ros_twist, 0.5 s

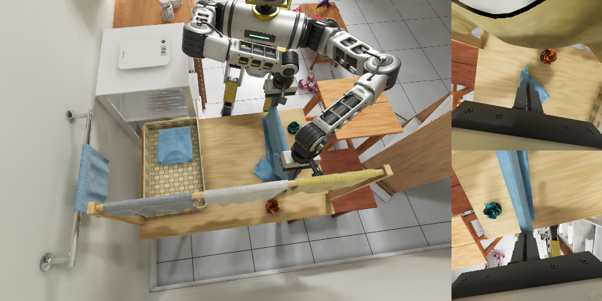R 286 117 144, 0 0 -100, 37 -93 0, 4. L 564 227 146, 19 8 -98, 37 -93 0, 4. Base. Camera 838 57 885, -38 -10 -92, -25 97 0

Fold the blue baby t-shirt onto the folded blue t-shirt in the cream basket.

right_twist: {linear: {x: 0.010, y: -0.026, z: -0.058}, angular: {x: 0.01, y: 0.00, z: 0.00}}
right_gripper: {position: 0.005}
left_twist: {linear: {x: 0.010, y: -0.025, z: -0.060}, angular: {x: 0.00, y: 0.00, z: 0.00}}
left_gripper: {position: 0.006}
cmd_vel: {linear: {x: 0.000, y: 0.000}, angular: {z: 0.000}}
